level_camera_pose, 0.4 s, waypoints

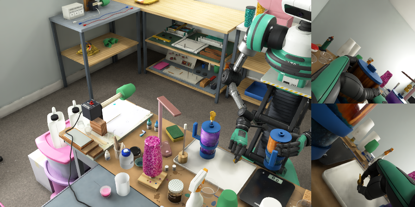R 377 1004 962, -28 88 -38, -22 -44 -87, 5, tips 15 34 124, 15 62 125, 6 45 63, -10 43 56, -22 42 51. L 524 867 937, -99 5 16, 16 23 96, 69, tips 35 -6 124, 20 -93 124, 2 -88 125, -15 -86 122, -29 -85 110. Base. Camera 1051, 0 58 81, 100 0 0
R594751490472588462478456413005t500500500i500500500m500500500r500500500l500500500 L631717484401505516516523596069t500500500i500500500m500500500r500500500l500500500 B500500500

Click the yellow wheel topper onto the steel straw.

R595752488489592462454461420000t501509497i501491497 L631717484401505516517523596055t494440481i501540495m501519497r501509499l501501500
